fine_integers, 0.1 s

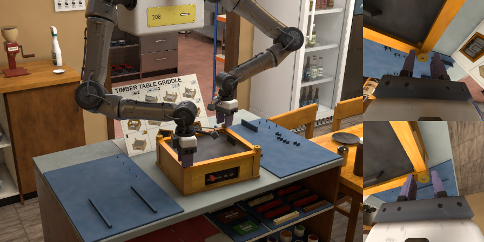R 401 -128 140, 0 0 -100, 96 -28 0, 36. L 191 191 141, 0 0 -100, -99 -16 0, 36. Base. Camera 1552 -826 846, -79 47 -38, 51 86 0
40128,-12754,13991,-25086,-18884,28,3588,19096,19085,14139,23934,-20347,30,3625,0,0,0

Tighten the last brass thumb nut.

39563,-12717,15691,-24837,-19211,29,3589,20084,19020,15538,24373,-19820,30,3625,2,-5,-1
